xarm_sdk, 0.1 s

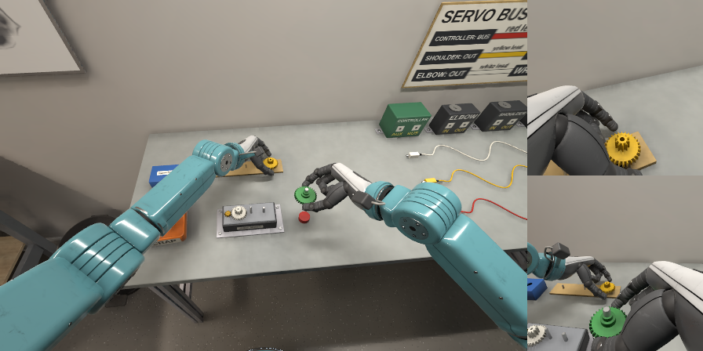R 444 -125 886, 12 70 -71, 99 -16 0, 26, tips 14 20 124, 14 76 125, 6 45 63. L 630 -64 784, 0 -61 -79, -100 0 0, 38, tips 15 -11 124, 15 -83 125, 6 -43 74. Base. Camera 152 -7 1334, 62 -5 -79, -9 -100 0
right.set_servo_cartesian([443.5, -124.9, 885.6, 179.8, -45.0, 80.7])
right.set_gripper_position(228)
right.move_thumb(14.5, 19.6, 124.3)
right.move_index(14.3, 75.9, 125.1)
right.move_middle(6.2, 44.8, 63.1)
left.set_servo_cartesian([629.7, -63.7, 784.4, 179.8, -37.8, -89.9])
left.set_gripper_position(333)
left.move_thumb(15.0, -10.6, 124.1)
left.move_index(15.0, -82.9, 125.5)
left.move_middle(6.3, -43.5, 74.2)
base.move(0.0, 0.0, 0.0)

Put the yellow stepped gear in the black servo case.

right.set_servo_cartesian([443.6, -125.0, 886.0, 179.8, -45.1, 80.7])
right.set_gripper_position(95)
right.move_thumb(15.6, 38.5, 120.4)
right.move_index(16.6, 57.3, 121.5)
right.move_middle(6.2, 44.8, 63.0)
left.set_servo_cartesian([629.7, -63.7, 781.4, 179.8, -37.8, -89.9])
left.set_gripper_position(336)
left.move_thumb(15.2, -10.3, 124.1)
left.move_index(15.0, -83.1, 125.5)
left.move_middle(6.3, -43.5, 74.4)
base.move(-0.2, 0.2, 0.0)
